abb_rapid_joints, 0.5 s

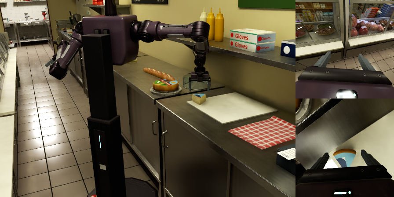R joints 47 93 -75 111 -51 -6 -97, 372 -428 90, 19 8 -98, 37 -93 0, 105. L joints -38 18 62 130 -39 -109 -70, 115 628 252, -43 70 -57, 85 52 0, 89. Torso joints 897. Base. Camera -1421 -1027 688, 83 46 -33, 47 -88 -5
T_ROB_R: MoveAbsJ [47.2,93.3,-75.4,111.1,-50.7,-6.3,-97.2], vmax, fine, tool0;
T_ROB_R: g_MoveTo 105.2;
T_ROB_L: MoveAbsJ [-37.8,17.5,61.7,129.7,-38.7,-109.1,-69.6], vmax, fine, tool0;
T_ROB_L: g_MoveTo 89.2;
Set_torso [897.5];
Set_base [0.0,0.0,0.0];

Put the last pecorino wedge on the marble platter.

T_ROB_R: MoveAbsJ [44.1,89.8,-77.6,107.3,-45.8,-7.9,-99.1], vmax, fine, tool0;
